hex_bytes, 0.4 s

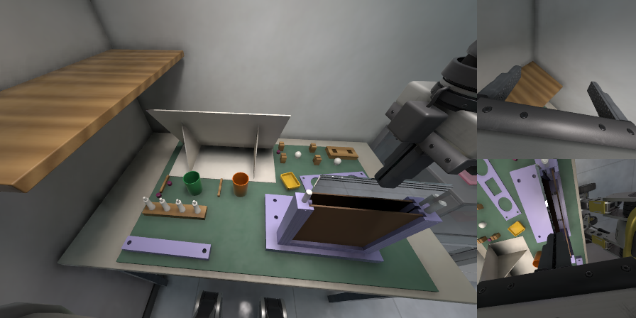R 228 194 147, 0 100 -1, -10 -1 -99, 2. L -169 -233 427, -44 45 77, 87 0 50, 110. Base. Head 5 46. Camera 509, 0 72 69, 100 0 0

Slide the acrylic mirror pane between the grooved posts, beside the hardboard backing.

7FC7F8A96800800800FEF800800800800800800000800800800800800
